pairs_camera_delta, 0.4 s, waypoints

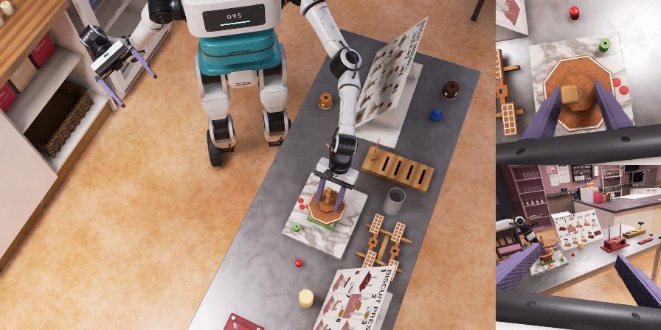R -356 -245 1664, 65 72 -25, -74 67 1, 128. L 267 130 1740, -11 73 67, -89 -37 26, 54. Base. Camera 1725, -7 -46 -88

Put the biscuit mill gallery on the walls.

R: position x=+1 y=+1 z=+0 | L: position x=+1 y=-2 z=-1 rotation rx=-0.2 ry=+0.0 rz=+0.0 grip=+15 | base forward=+0 left=+0 turn_left=+0.0
